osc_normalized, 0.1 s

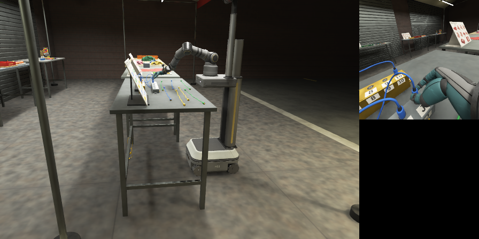R 578 -185 890, 67 38 -64, 47 -88 -3, 3, tips 12 29 104, 13 50 106, 6 38 53. Base. Camera 682 2098 1203, -15 -94 -31, -99 15 2

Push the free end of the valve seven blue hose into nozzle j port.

[0.003, 0.003, -0.011, 0.000, 0.000, 0.000, 0.99, 0.000, 0.000, 0.000, 0.000, 0.000, 0.000, 0.000, 0.000, 0.000, 0.000, 0.000, 0.000]
